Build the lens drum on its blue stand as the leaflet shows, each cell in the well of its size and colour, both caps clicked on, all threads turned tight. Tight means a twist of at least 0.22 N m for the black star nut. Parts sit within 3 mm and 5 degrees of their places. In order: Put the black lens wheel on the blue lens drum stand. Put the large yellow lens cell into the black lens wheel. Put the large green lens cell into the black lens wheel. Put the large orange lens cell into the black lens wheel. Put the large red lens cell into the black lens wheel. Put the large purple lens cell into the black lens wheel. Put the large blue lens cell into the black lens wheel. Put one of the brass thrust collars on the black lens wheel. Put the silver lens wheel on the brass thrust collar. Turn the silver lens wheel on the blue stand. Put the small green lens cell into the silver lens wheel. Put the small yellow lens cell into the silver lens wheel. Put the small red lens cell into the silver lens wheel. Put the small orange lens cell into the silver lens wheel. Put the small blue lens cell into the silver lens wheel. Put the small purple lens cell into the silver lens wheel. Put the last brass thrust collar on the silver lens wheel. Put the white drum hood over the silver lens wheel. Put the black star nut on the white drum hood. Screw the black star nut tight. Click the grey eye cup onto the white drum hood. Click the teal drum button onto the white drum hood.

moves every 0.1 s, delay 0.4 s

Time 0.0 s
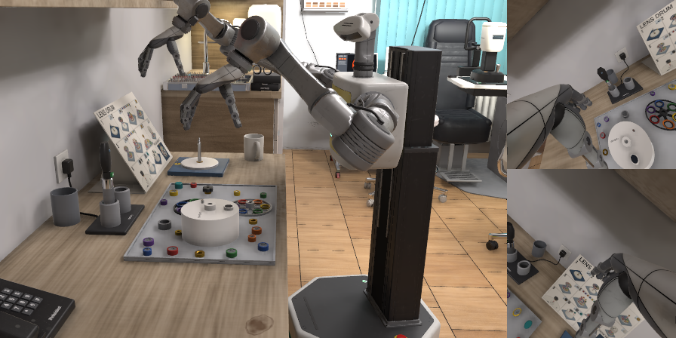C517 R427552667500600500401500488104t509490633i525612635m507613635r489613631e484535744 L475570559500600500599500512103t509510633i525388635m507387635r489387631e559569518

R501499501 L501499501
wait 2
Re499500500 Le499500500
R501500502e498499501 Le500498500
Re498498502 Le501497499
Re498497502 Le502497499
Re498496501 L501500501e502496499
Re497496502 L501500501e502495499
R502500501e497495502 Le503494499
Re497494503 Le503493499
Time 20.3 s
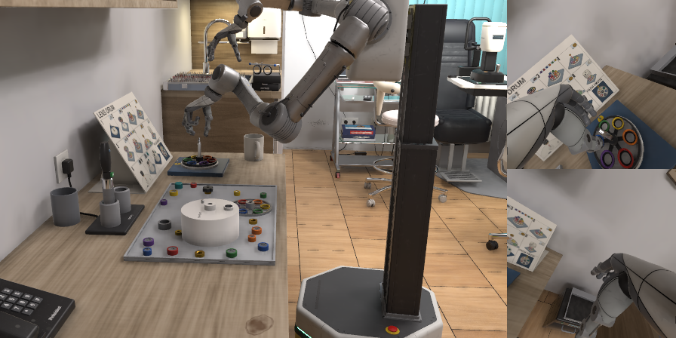C517 R470552791500600500404500526104t509490633i525612635m507613635r489613631e563497839 L450611711501600501597500476039t513481636i524414638m506438627r489457571e521585632

hold
L501494498t501495501i500501500
L500484498t501491501i499504500
L499478493t502489500i500506499
L497482483500502500500t502490500i500505499
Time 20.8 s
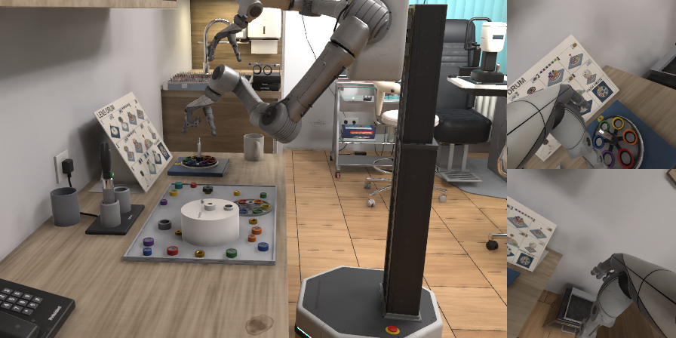C517 R470552791500600500404500526104t509490633i525612635m507613635r489613631e563497839 L450611711501600501597500476071t509510633i517391635m507454583r489457571e521585632

L495492471499505500500t502490500i500504498
L493503462498510501500t502490500i500505499
L492511456498515501500t502490500i500507500e500493453
L491516452497520501500t502490500i500509500
L491518450497524502500t502490500i500510500
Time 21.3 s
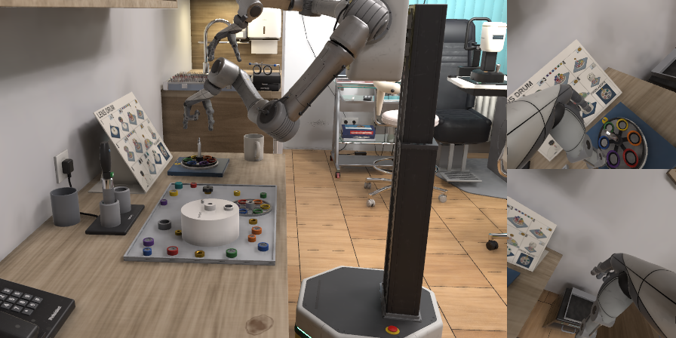C517 R470552791500600500404500526104t509490633i525612635m507613635r489613631e563497839 L449604708501600502597500475054t511498634i516401636m507453581r489457571e520583630

L491517450497526503500t502491500i500511500
L491517451497526503500t501493500i500511500
L491517451498526503500t499501500i500503500m500500499
L491518451498526503500t499505500i500501500
L491518449498525503500t500502500i500502500
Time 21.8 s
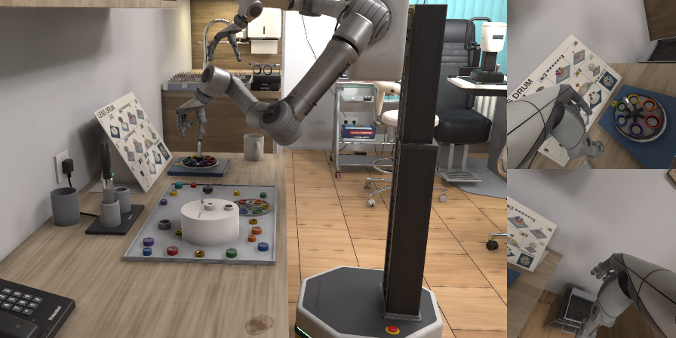C517 R469552791500600500404500526104t509490633i525612635m507613635r489613631e563497839 L446610686498600496585500448033t513482634i516412635m507453581r489457571e521579606

L491518448499523503500t501496500
L490519448499520503500m500500501
L491519451499516502500t500496499i500505499m499500500
L492519457500509501500t501490498i501511498m500500498r500499497
L493519467500504501500t500501500i499500500m500500501r500499500
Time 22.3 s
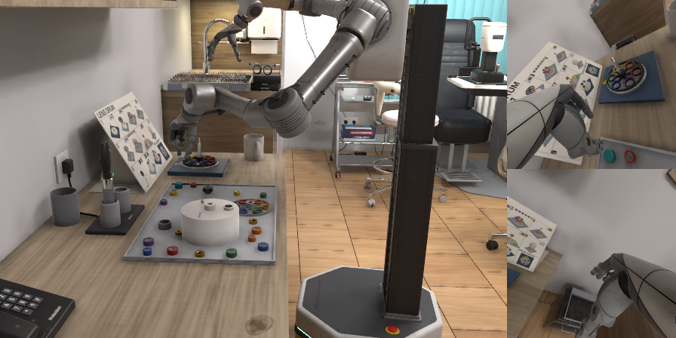C517 R469552791500600500404500526104t509490633i525612635m507613635r489613631e563497839 L441619661490599493553500415027t513481634i516421635m507453580r489457571e523566583

L496518478t499502501i499496501m500500501r500500501
L499514488
L500507495
L501502499
hold
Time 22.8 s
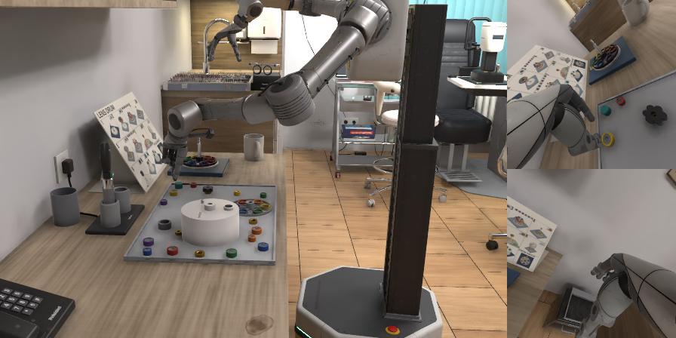C517 R469552791500600500404500526104t509490633i525612635m507613635r489613631e563497839 L438629639485599495532500405014t515471633i517430634m507453579r489456570e524558573

hold
hold
hold
L501498501
hold
hold
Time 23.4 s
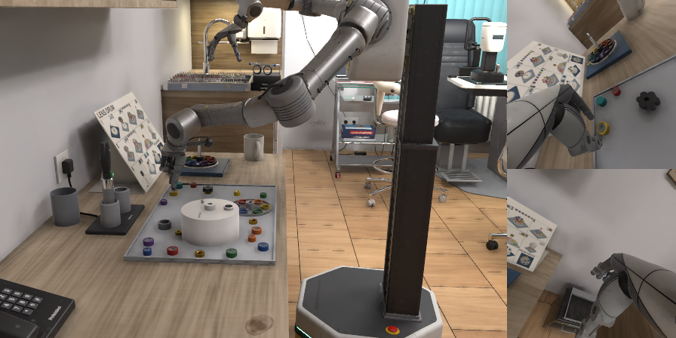C517 R469552791500600500404500526104t509490633i525612635m507613635r489613631e563497839 L437634635485599495531500405021t514476634i516424636m507453580r489457571e525559574

hold
L502505501
L503511502
L502514502
L501511501t500498500i500502500
L501508500t501494500i500506500
L501505499500500500500
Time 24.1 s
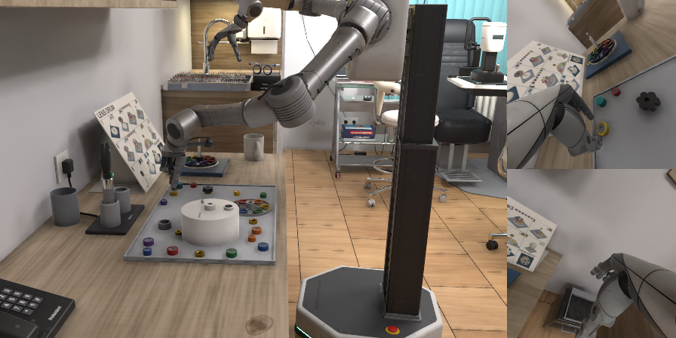C517 R469552791500600500404500526104t509490633i525612635m507613635r489613631e563497839 L437635636485599495531500405021t514476634i516424636m507453580r489457571e525559574

Lt501495500i500506500
Lt500496500i500506500
Lt500499499i500503499
Lt500493498i501508497m500500498r500500498
Lt501486496i502513495m500500496r500500497
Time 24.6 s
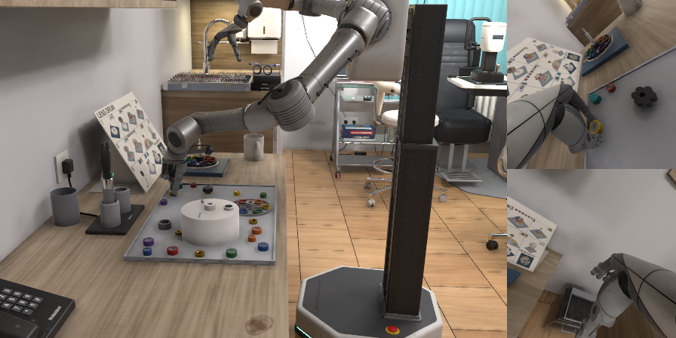C517 R469552791500600500404500526104t509490633i525612635m507613635r489613631e563497839 L437640636485599495531500405013t515470634i516429636m507453580r489457571e525562576

Lt501484496i502514496r500500497
L501498500t501484495m500500497r500500497
L501491501t501484495m500500497r500500497
L501483505t501485496m500500497r500500497
L499478514500499500500t501486496m500500497r500500497
